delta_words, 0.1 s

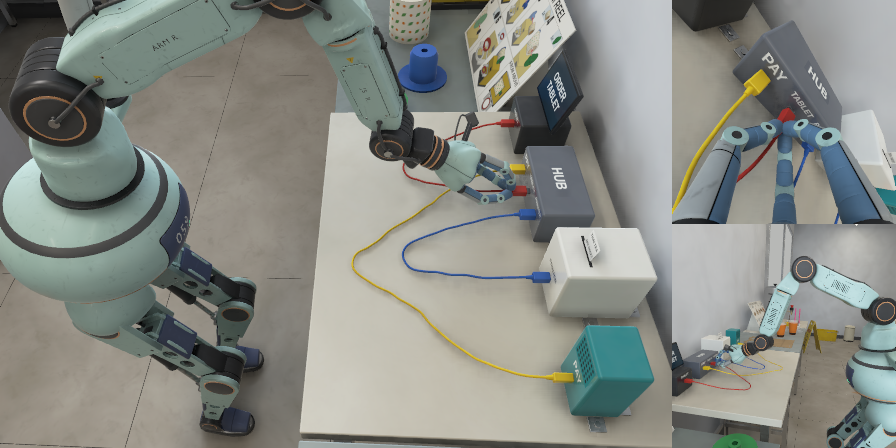R 281 757 691, 87 49 -10, 10 -36 -93, 1, tips 0 -10 147, 6 3 145, -8 6 147. Base. Camera 812, -4 78 63, 100 5 0

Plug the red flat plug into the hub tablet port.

R right 10 up 2 tipaway 0 close 1t500504498i498499499m507495496 B500500500
